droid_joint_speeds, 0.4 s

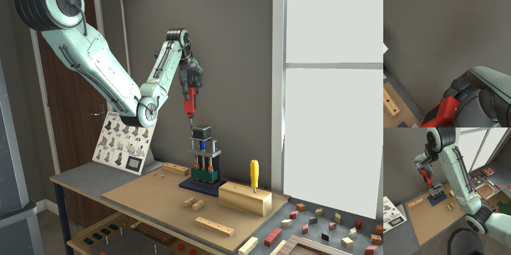R joints -17 36 101 3 -101 -5, 690 215 421, -1 -2 -100, 92 39 -2, 36, tips 19 27 149, 31 81 150, 9 83 150, -14 52 68. Torso joints 825. Base. Camera -233 -786 641, 66 71 -26, 72 -69 -6

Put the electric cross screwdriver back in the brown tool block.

[0.01, 0.04, 0.05, 0.01, -0.08, -0.01, 0.82, 0.000, 0.000, 0.000, 0.000, -0.003, -0.003, 0.000, 0.000, 0.000, 0.000, 0.000, 0.000, 0.001, 0.000, 0.000, 0.000]
